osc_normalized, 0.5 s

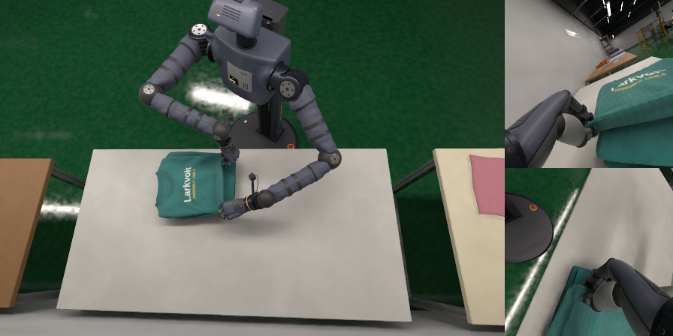R 390 75 904, 29 -45 -84, -17 84 -51, 4, tips 14 35 125, 23 55 126, 4 54 125, -12 51 123, -28 50 109. L 595 208 903, 29 -45 -84, -70 50 -51, 3, tips 15 -32 125, 21 -50 126, 2 -49 127, -12 -47 122, -28 -49 110. Base. Camera 688 517 2107, -25 -24 -94, -55 83 -6

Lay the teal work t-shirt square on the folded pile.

[-0.027, 0.044, -0.069, -0.105, -0.078, 0.002, 1.00, 0.000, 0.000, 0.000, 0.000, 0.000, 0.000, 0.000, 0.000, 0.000, 0.000, 0.000, 0.000, 0.000, 0.000, 0.000, -0.039, 0.041, -0.065, -0.112, -0.075, -0.007, 1.00, 0.000, 0.000, 0.000, 0.000, 0.000, 0.000, 0.000, 0.000, 0.000, 0.000, 0.000, 0.000, 0.000, 0.000, 0.000, 0.000, 0.000, 0.000]
